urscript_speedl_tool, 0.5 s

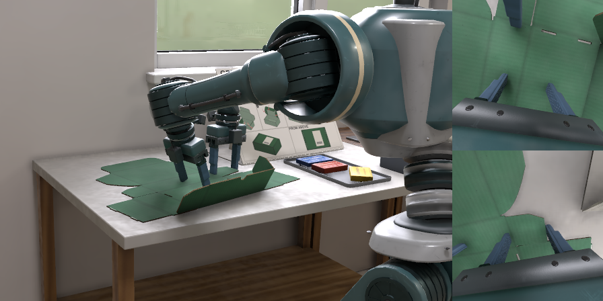R 8 449 1655, -3 100 -3, 71 5 70, 70. L -67 447 1521, 24 94 24, 70 0 -72, 79. Base. Camera 465, 1 23 97, 100 -3 0

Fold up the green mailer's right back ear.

speedl(in_tool([0.000, -0.010, -0.038, 0.00, 0.00, 0.00]), a=5) # right
rq_move(95) # right
speedl(in_tool([0.000, 0.000, 0.000, 0.00, 0.00, 0.00]), a=5) # left
rq_move(70) # left
set_base([0.000, 0.000, 0.000])
